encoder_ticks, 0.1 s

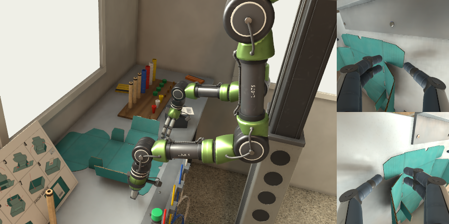R joints 8 -19 96 -6 -68 -95, 348 -188 46, 12 55 -82, -8 83 55, 45, tips 0 -31 145, 12 30 147, -12 30 147. L joints 4 -19 96 -6 -69 -92, 349 174 47, 11 -55 -83, 8 84 -54, 44, tips 0 31 146, 12 -30 147, -12 -30 147. Torso joints 808. Base. Camera 69 1042 920, 19 -84 -51, -96 -27 9
2137,1829,3142,1983,1275,962,45,0,-31,145,12,30,147,-12,30,147,2096,1830,3144,1974,1266,1001,44,0,31,146,12,-30,147,-12,-30,147,808,0,0,2048

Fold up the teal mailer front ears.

2136,1829,3142,1983,1275,962,32,0,-25,144,12,26,146,-12,26,146,2096,1830,3143,1974,1266,1001,31,0,25,144,12,-25,145,-12,-25,145,808,0,0,2048
